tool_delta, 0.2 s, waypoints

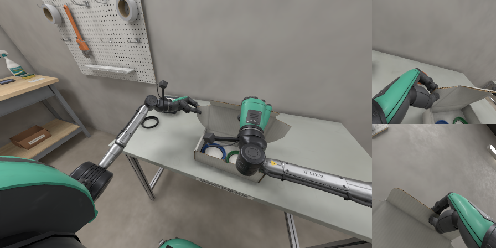R 204 246 374, 32 46 82, 18 -89 43, 0, tips 15 41 123, 24 52 126, 6 51 125, -10 43 56, -22 41 51. L 53 327 484, 85 40 -33, -36 0 -93, 0, tips 15 -40 123, 23 -51 125, 6 -53 125, -10 -43 56, -22 -42 51. Base. Camera 1357, -2 64 77, 100 3 0

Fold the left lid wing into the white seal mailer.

R499496507501499500500t506538477i493475486m498479486r500500500l500500500 L500499500500500500501t507461476i493524486m498517489r500501500l501500500 B500500500
